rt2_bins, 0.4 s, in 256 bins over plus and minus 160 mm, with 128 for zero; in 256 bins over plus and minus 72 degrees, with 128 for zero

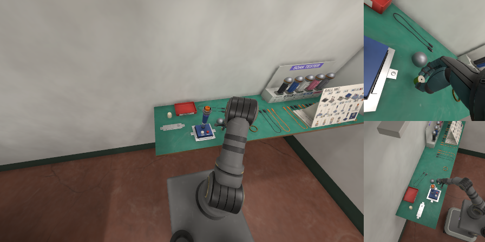R 477 -254 827, 0 0 -100, 86 -51 0, 17, tips 12 24 104, 20 53 106, 5 54 105. Base. Camera 15 144 1558, 62 -12 -78, -18 -98 0

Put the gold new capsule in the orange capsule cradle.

0 130 133 142 128 128 129 250 128 128 128 128 128 128 128 128 128 128 128 128
